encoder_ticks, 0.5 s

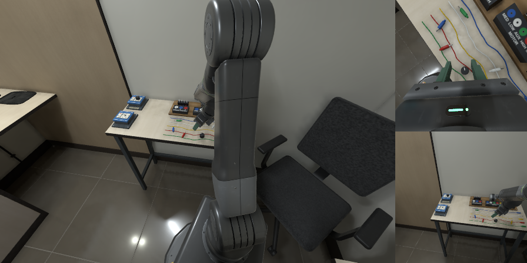R joints -35 33 96 32 34 -65, 458 295 80, 10 43 -89, 97 -23 0, 47. Torso joints 406. Camera -96 36 650, 64 30 -71, 43 -90 0
1646,2426,3141,2408,2437,1309,47,406

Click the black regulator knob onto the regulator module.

1683,2461,3162,2462,2399,1230,47,406
